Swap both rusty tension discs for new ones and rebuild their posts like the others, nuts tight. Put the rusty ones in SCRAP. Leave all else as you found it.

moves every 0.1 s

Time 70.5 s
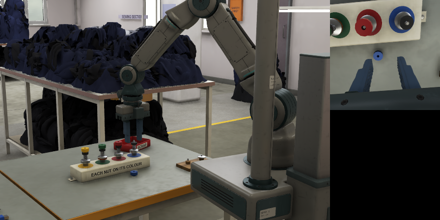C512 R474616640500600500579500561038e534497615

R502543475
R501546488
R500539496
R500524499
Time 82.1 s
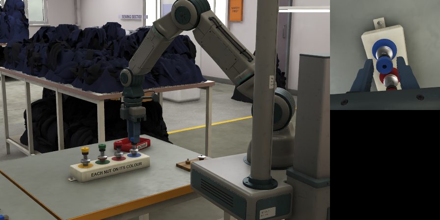C512 R473619659500600500560500420036e523504613

R500499500500442500500
R501500500500443500500
R500500500499443500500
R500500500499443500500
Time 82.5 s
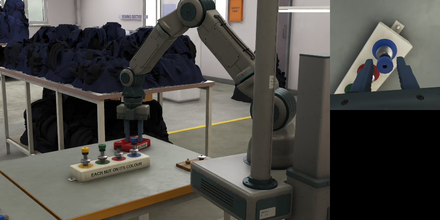C512 R473619659500600500599500487036e527503619

R500500500499442500500
R500500500500442500500
R500500500500443500500
R500500500499443500500
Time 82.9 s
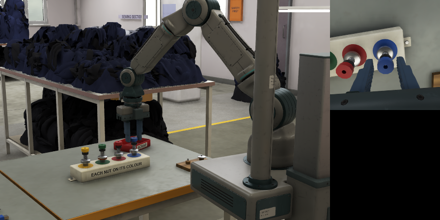C512 R473619659500600500578500563036e531503625

R501500500499442500500
R501500500500442500500
R501500500500443500500
R500500500499443500500
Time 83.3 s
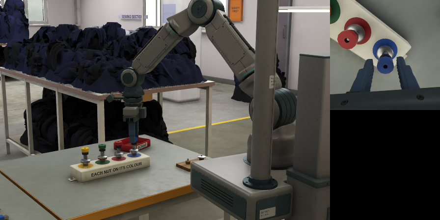C512 R473619659500600500508500600036e536504632

R500500501499443500500
R500500500500442500500e512507519
R500500499500442500500
R500500500500442500500
